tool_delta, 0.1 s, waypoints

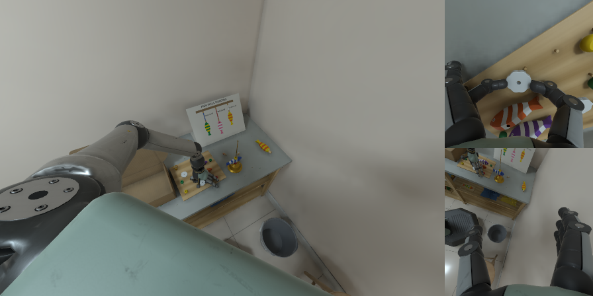R 568 338 76, -34 65 68, 66 -35 66, 126, tips 0 -75 145, 23 74 147, 0 74 147, -23 74 147. L -129 874 410, 1 100 -6, -100 1 9, 34, tips 0 27 128, 23 -95 135, 0 -25 129, -23 -96 135. Base. Head 23 52. Camera 887, 0 78 62, 100 0 0

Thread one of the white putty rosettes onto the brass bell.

R500500501500500500500 L500500496499500500484t500499499i500504503m500504499r500505503 B500500500 E502499
